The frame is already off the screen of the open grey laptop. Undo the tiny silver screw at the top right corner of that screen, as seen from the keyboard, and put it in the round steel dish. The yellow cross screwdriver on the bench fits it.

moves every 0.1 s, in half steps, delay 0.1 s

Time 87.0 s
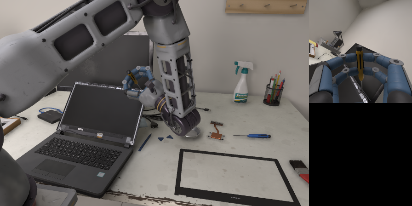C524 R480560441431464562568440541009t518487629i518512629m482512629r482489629e497494383

R499502502
R499502504
R499502504
R500504506
R500506506
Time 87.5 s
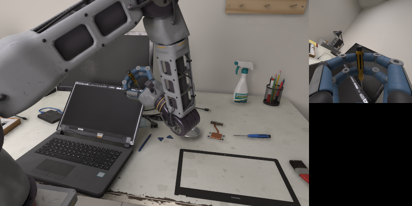C524 R480561442431464562568440541009t518487629i518512629m482512629r482489629e497495383

R502506504
R502504504
R503504505
R502508507
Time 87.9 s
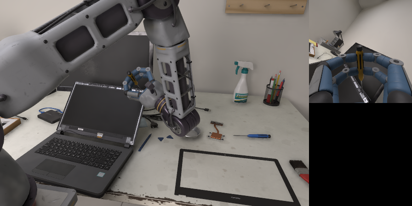C524 R480562443431464562568440541009t518487629i518512629m482512629r482489629e497496384

R502512510
R504514511
R504514511
R504514511
